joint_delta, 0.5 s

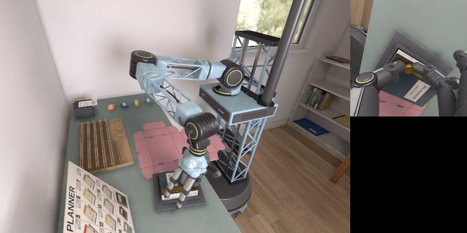R joints 6 80 85 113 -85 81 86, 480 451 84, 4 3 -100, 93 35 5, 11, tips 0 -18 175, 30 94 177, 0 16 177, -30 100 175. Torso joints 495. Base. Camera 728 865 717, -31 -78 -55, -94 35 3

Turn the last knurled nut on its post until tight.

R513509507504500497236504t500498500i500500500m500501500r500500500
